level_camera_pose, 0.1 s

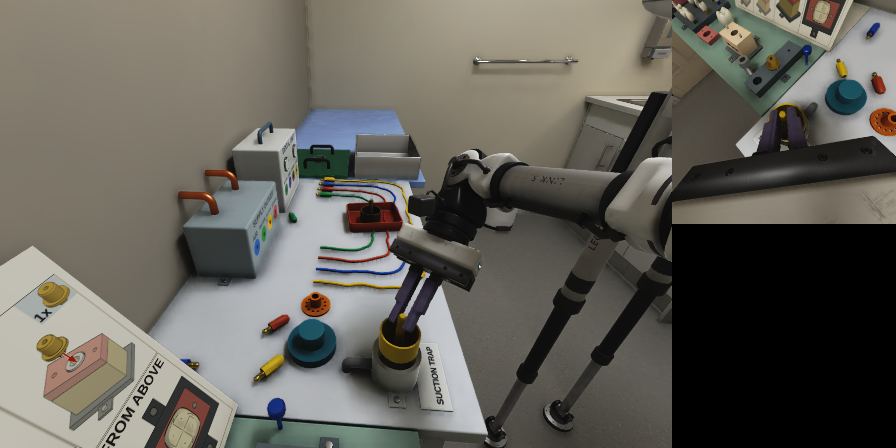R 88 323 284, -49 67 -55, -75 0 67, 11. Camera 438, -1 52 85, 100 1 0
R522581321451567445425500567011

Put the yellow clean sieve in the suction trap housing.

R522584321451567445425500567008
